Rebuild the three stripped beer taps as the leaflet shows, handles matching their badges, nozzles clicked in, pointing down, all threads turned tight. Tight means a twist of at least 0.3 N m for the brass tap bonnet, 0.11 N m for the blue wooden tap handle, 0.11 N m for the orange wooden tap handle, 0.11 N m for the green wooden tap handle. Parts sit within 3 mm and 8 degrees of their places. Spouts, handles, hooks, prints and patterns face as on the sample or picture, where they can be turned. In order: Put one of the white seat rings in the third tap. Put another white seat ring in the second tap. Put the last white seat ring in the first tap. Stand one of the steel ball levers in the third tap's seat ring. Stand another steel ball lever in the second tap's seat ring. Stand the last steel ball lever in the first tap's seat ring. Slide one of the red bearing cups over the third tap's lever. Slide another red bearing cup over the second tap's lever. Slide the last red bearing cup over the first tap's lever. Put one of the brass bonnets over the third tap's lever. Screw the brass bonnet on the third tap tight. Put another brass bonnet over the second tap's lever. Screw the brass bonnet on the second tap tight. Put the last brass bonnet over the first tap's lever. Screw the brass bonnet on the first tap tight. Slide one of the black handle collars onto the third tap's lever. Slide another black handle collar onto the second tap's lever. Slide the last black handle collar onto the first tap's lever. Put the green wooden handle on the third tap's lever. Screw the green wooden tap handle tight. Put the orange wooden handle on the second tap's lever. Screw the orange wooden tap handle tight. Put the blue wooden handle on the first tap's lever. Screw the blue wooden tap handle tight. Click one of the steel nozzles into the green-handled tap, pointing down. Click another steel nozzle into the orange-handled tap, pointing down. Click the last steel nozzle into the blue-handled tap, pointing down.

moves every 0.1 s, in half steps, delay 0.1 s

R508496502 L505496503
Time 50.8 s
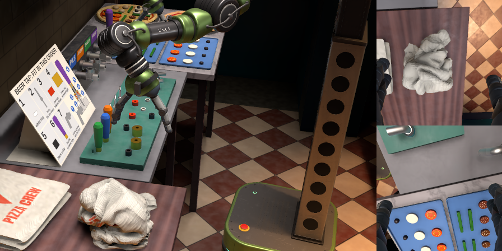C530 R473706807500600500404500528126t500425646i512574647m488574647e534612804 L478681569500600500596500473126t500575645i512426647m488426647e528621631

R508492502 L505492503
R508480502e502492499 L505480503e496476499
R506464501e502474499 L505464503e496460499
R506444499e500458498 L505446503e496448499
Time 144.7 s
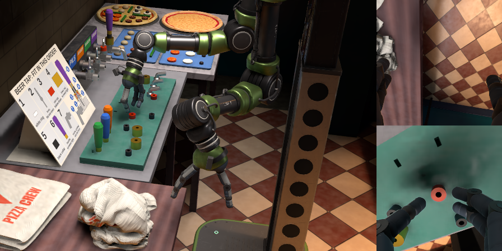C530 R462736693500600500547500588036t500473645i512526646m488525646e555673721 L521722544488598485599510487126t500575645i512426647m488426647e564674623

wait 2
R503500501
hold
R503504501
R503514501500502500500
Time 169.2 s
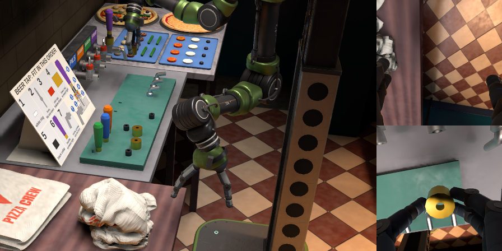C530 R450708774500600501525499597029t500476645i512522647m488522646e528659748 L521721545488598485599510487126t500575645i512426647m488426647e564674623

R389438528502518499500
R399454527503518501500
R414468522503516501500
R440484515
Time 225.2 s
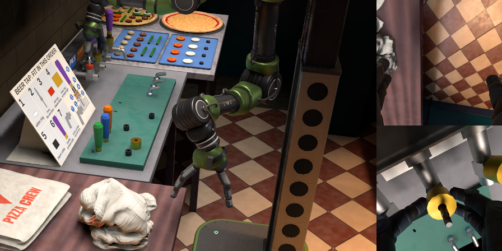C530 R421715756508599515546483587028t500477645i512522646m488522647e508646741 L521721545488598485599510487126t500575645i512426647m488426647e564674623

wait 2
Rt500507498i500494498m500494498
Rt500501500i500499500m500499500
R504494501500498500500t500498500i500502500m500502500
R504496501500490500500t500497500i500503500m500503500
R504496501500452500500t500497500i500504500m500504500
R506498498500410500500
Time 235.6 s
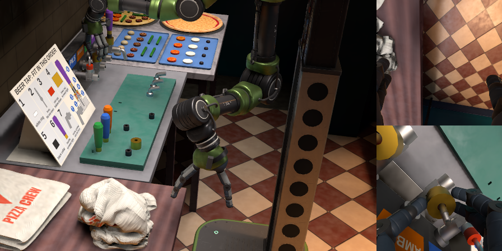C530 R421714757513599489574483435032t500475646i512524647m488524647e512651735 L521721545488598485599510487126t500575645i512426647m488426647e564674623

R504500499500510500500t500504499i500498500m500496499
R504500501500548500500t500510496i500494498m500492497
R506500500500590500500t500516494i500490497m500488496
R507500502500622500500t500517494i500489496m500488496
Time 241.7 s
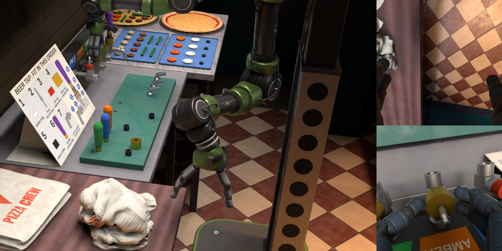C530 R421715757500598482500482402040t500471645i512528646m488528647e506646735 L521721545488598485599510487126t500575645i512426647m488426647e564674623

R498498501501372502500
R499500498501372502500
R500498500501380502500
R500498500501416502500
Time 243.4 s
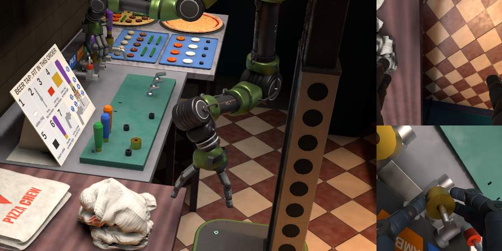C530 R421715757511598486564482425029t500475645i512521646m488522647e511651735 L521721545488598485599510487126t500575645i512426647m488426647e564674623

R507498502500630500500t500531485i500478491
R506498500502632499500
R508496499502632499500i500477491m500475490
R508496498502632499500t500529487
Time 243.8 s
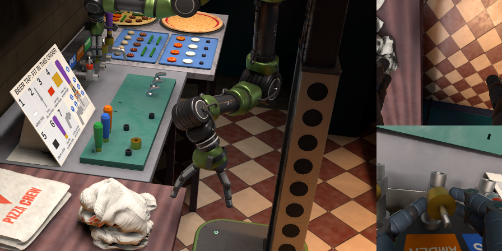C530 R422715757499598483493482402028t500477644i512521646m488522646e506646735 L521721545488598485599510487126t500575645i512426647m488426647e564674623

R506498498500632500500
R506498498500632500500
R506496498500632500500
R505496496499632498500
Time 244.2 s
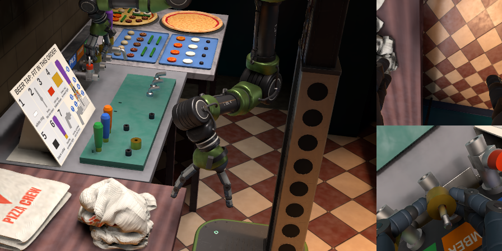C530 R422715757486598489426482436027t500477644i512521646m488522646e500638737 L521721545488598485599510487126t500575645i512426647m488426647e564674623

R505496496499632498500
R503496497500632500500
R503496497500632500500
R503496497500632500500
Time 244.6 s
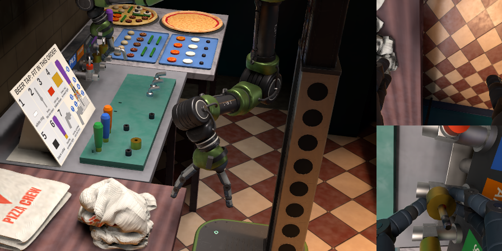C530 R422715757483598502402483507027t500477644i512521646m488522646e495631740 L521721545488598485599510487126t500575645i512426647m488426647e564674623

R503496497498632501500
R501496497500632500500
R501496497500632500500
R501496497500632500500
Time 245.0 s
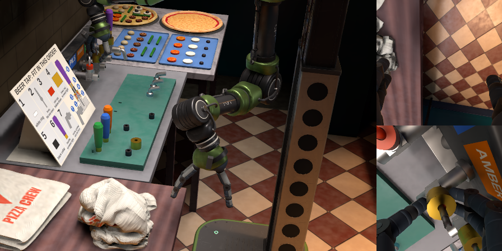C530 R422715756489598514436483575027t500477644i512521646m488522646e498634742 L521721545488598485599510487126t500575645i512426647m488426647e564674623

R501496497499630503500
R502496499499618503500
R502496499498604501500
R502496499500594500500
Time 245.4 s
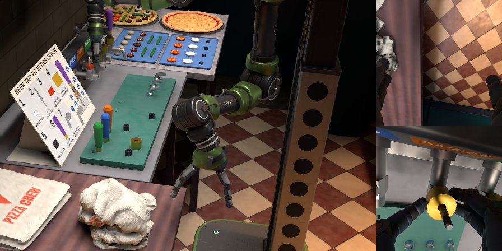C530 R421715756500599517501483599027t500478644i512521646m488522646e504642742 L521721545488598485599510487126t500575645i512426647m488426647e564674623

R502496499500584500500
R504496499503560501500
Rt500527488m500474489
hold
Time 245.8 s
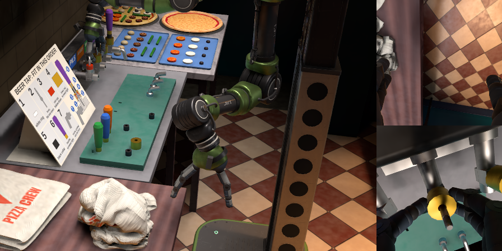C530 R421715756507599515537483591026t500478644i512521646m488523647e507645741 L521721545488598485599510487126t500575645i512426647m488426647e564674623

hold
hold
R506498500502526499500
R504498501502546499500
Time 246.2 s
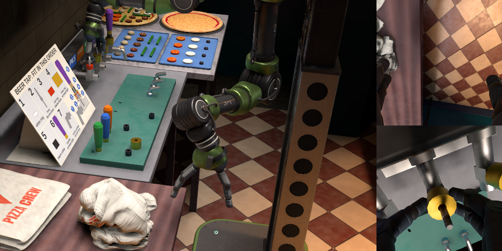C530 R421715756507599515540483590027t500478644i512521646m488522647e507646741 L521721545488598485599510487126t500575645i512426647m488426647e564674623

R504498501502544499500
hold
hold
hold
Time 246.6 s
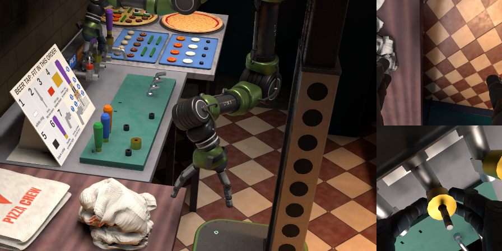C530 R421715756510599513555484582027t500478644i512521646m488523647e508647741 L521721545488598485599510487126t500575645i512426647m488426647e564674623

R506498498502504499500
Rt500521492i500483494m500479492
Rt500507498i500494498m500493498
Rt500499500i500501500m500501500
Rt500498500i500502500m500502500
R506498500t500497500i500503500m500503500
Rt500496500i500503500m500504500
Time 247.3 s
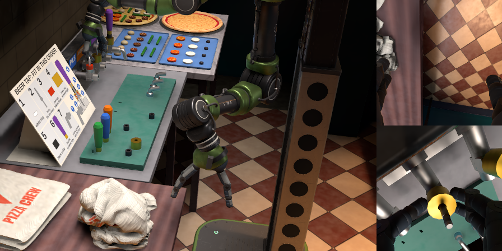C530 R421715756510599513556483581032t500475644i512524646m488525647e509647740 L521721545488598485599510487126t500575645i512426647m488426647e564674623

Rt500493501i500506500m500506500
Ri500506500m500504500
Rt500497501i500504500
hold
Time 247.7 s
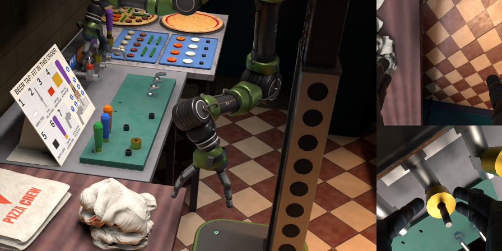C530 R421715756510599514557483581044t500469645i512530646m488530647e509647740 L521721545488598485599510487126t500575645i512426647m488426647e564674623

hold
R502496499
R502494499
R502484499
R502470499
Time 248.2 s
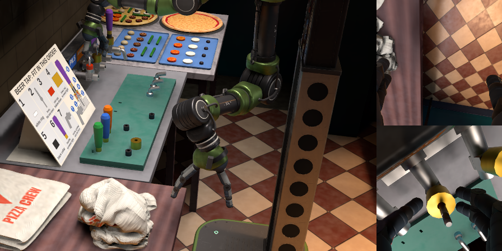C530 R421714756510598514557483581044t500469645i512530646m488530647e509647740 L521721545488598485599510487126t500575645i512426647m488426647e564674623

R503448501
R503432501t500499500
R504432499
R506444494
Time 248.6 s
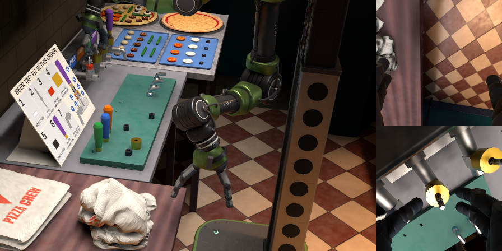C530 R421704756510599514557483581044t500469645i512530646m488530647e509648740 L521721545488598485599510487126t500575645i512426647m488426647e564674623

R513464475500496500500
R524480452498492501500
R537492421496486501500
R546498397494484502500
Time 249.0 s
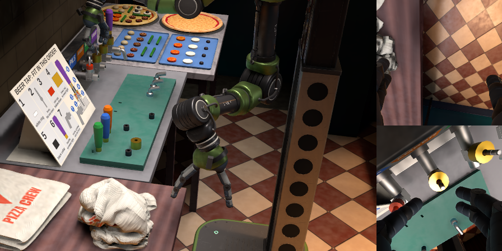C530 R424700750509599514554484583045t500468645i512530646m488530647e513652737 L521721545488598485599510487126t500575645i512426647m488426647e564674623

R552506382494480502500
R554510377494480500500
R556514376496480499500
R554516377494480500500
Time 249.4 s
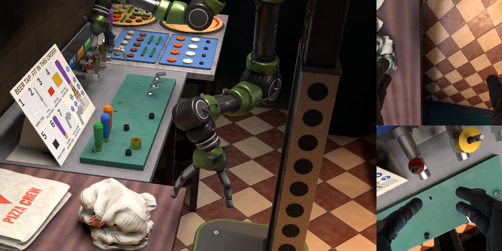C530 R433701729507599512544487589045t500468645i512530646m488530647e522659729 L521721544488598485599510487126t500575645i512426647m488426647e564674623

R554518377494480502500
R555520379494480502500
R555522379494480502500
R555524379494480500500
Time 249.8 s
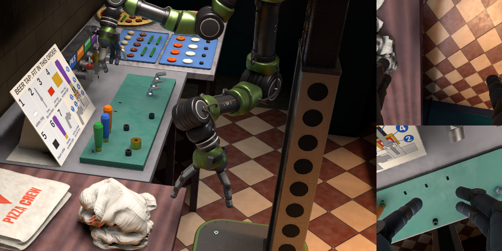C530 R442705707504599510533490594045t500468645i512530646m488530647e530664722 L521721544488598485599510487126t500575645i512426647m488426647e564674623

R555524379494480500500
R555526379494480500500
R554528381492480502500
R554532381492482502500
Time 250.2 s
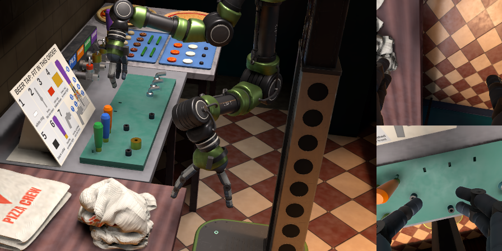C530 R451709686503600507521493598045t500468645i512530646m488530647e537667716 L521722544488598485599510487126t500575645i512426647m488426647e564674623

R554536383492482502500
R554538383494482502500
R553542384494480502500
R551544385494480502500
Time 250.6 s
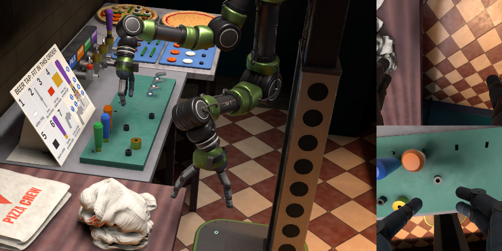C530 R460716665501600504510496599045t500468645i512530646m488530647e541668711 L521722544488598485599510487126t500575645i512426647m488426647e564674623

R551552391494482502500
R547558398494484502500
R538562418494486502500
R529560440
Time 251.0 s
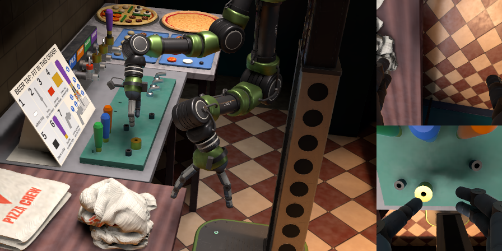C530 R468726647500600502500498600045t500468645i512530646m488530647e543668706 L521722544488598485599510487126t500575645i512426647m488426647e564674623

R519548467496494499500
R510536484
R505520496498498501500
hold
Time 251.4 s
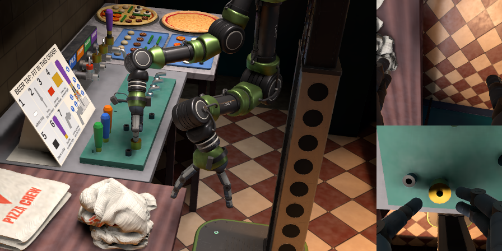C530 R470733642500600500497500600045t500468645i512530646m488530647e542667705 L521722544488598485599510487126t500575645i512426647m488426647e564674623

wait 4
R501498502
hold
hold
R501510504
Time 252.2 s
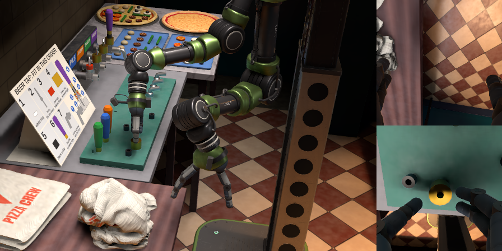C530 R470734642500600500497500600045t500468645i512530646m488530647e542667705 L521722544488598485599510487126t500575645i512426647m488426647e564674623

R499524504
R499534504
R501534502
R503528501
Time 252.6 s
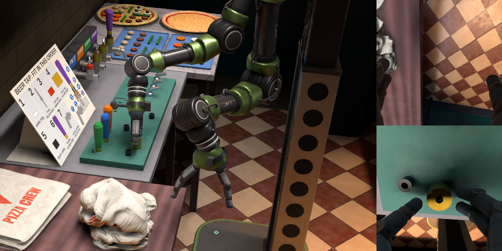C530 R469738643500600500497500600045t500468645i512530646m488530647e542667704 L521722544488598485599510487126t500575645i512426647m488426647e564674623

R502520499
hold
hold
hold
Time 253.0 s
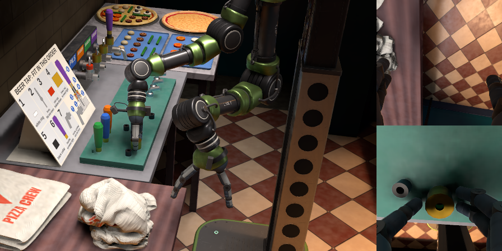C530 R469741642500600500497500600045t500468645i512530646m488530647e541667704 L521722544488598485599510487126t500575645i512426647m488426647e564674623

hold
Rt500505500i500495500m500494500
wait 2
Rt500505500i500495500m500494500
Rt500505500i500495500m500494500
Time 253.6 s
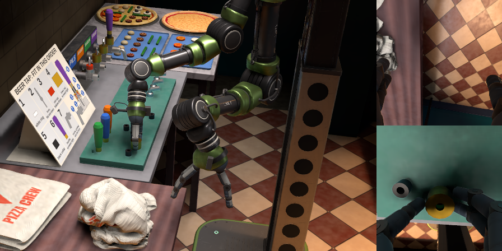C530 R469741643500600500497500600035t500473645i512526646m488525647e541667704 L521722544488598485599510487126t500575645i512426647m488426647e564674623

Rm500497499
Rt500499500i500495500m500500499
Rt500503499i500498499m500496498
Rt500508497i500495498m500491498
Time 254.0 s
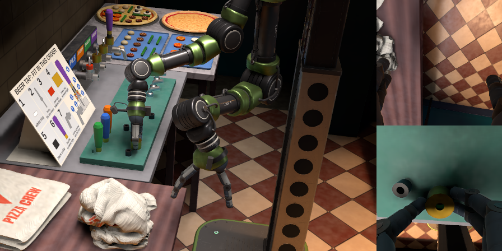C530 R469741643500600500497500600032t500474646i512522647m488524647e541667704 L521722544488598485599510487126t500575645i512426647m488426647e564674623

Rt500511497i500495498m500490498
R501492502m500492498
R501480504i500495499m500492498
R495460516i500494499
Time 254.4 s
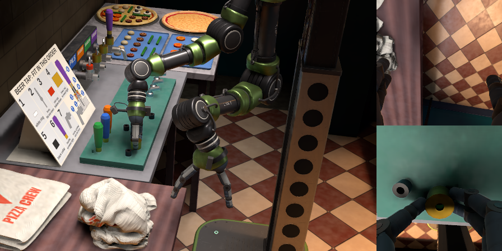C530 R469741643500600500497500600029t500476645i512522646m488522647e541667704 L521722544488598485599510487126t500575645i512426647m488426647e564674623

R483440537500502500500m500491498
R467426561
R456424584502502499500t500511497i500492498m500490497
R448428597502502499500t500512496i500491497m500489496
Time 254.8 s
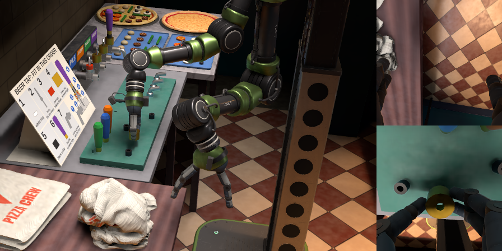C530 R466731649500600500498500600029t500476645i512522647m488522647e541668708 L521722544488598485599510487126t500575645i512426647m488426647e564674623

R442434605502504499500m500488496
R441440608
R439444610t500512496m500489497
R440446612502502499500
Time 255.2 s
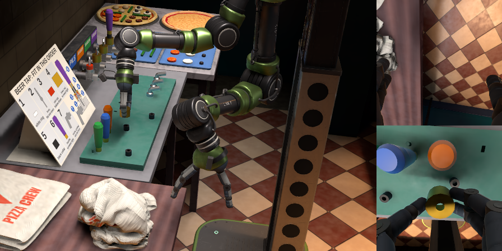C530 R455720667500600500499500600028t500476645i512522646m488522647e537666712 L521722544488598485599510487126t500575645i512426647m488426647e564674623

R438448613502504499500
R438450613
R438454613503504501500
R438454613
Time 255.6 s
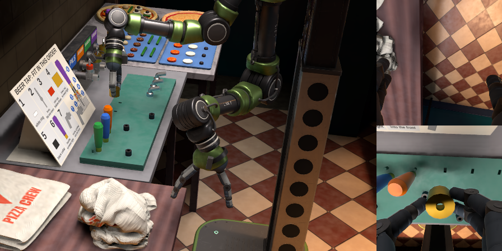C530 R444711686500600501501499600028t500477645i512522646m488522647e528663717 L521722544488598485599510487126t500575645i512426647m488426647e564674623

R439456615503504501500
R439458615
R439460615
R438462613502502499500
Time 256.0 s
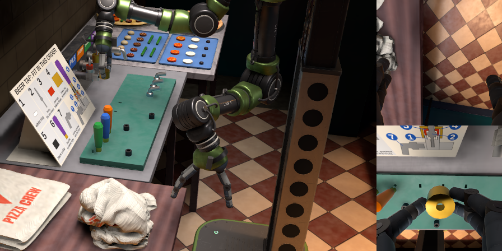C530 R433704706500600502503498600028t500477645i512522646m488522647e519657724 L521722544488598485599510487126t500575645i512426647m488426647e564674623

R438462613502504499500
R444468605
R452474591
R464484571503502501500
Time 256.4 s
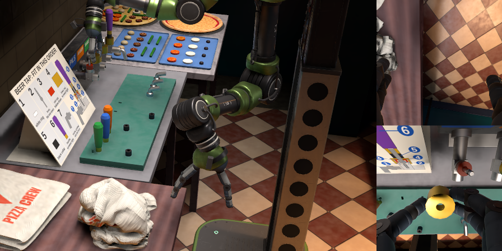C530 R423699725501600502505498600028t500477645i512522646m488522647e508648732 L521721545488598485599510487126t500575645i512426647m488426647e564674623

R476490548
R488496527
hold
hold
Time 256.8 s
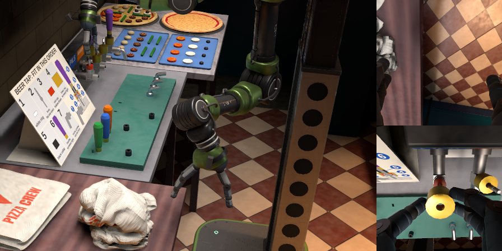C530 R418697733500600503506497600028t500477645i512522646m488522647e504644735 L521721545488598485599510487126t500575645i512426647m488426647e564674623

hold
R502498499
hold
R502504499
R504514499
R504526499
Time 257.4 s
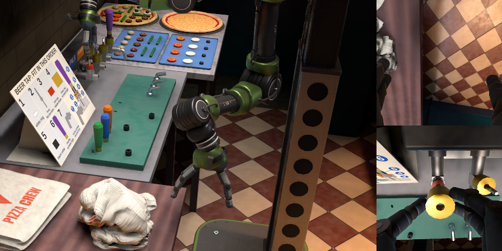C530 R418698733500600503506497600028t500477645i512522646m488522647e504644735 L521721545488598485599510487126t500575645i512426647m488426647e564674623

R504536499
R502542499
R503544501
R503542501
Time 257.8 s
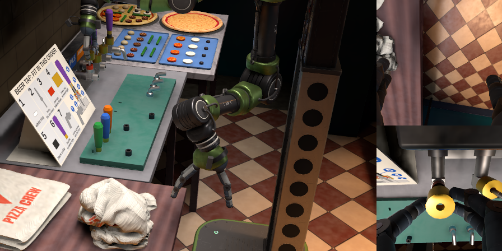C530 R418705733501600503506497600028t500477645i512522646m488522647e504644735 L521721545488598485599510487126t500575645i512426647m488426647e564674623

R503538501
R502532499
R502526499
R502518499
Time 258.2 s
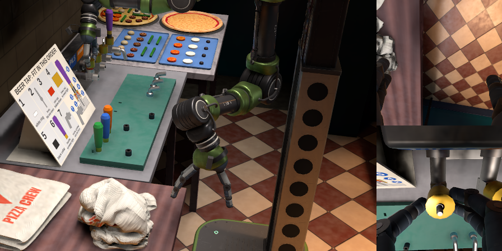C530 R418712733500600503506497600028t500477645i512522646m488522647e503643735 L521721545488598485599510487126t500575645i512426647m488426647e564674623

R503512501
hold
hold
R503500501
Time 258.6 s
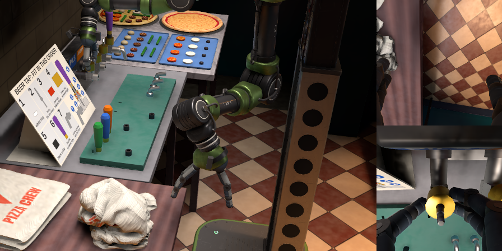C530 R418714733500600503506497600028t500476645i512522646m488522647e503642735 L521721544488598485599510487126t500575645i512426647m488426647e564674623

hold
Rt500512497i500490497
hold
hold
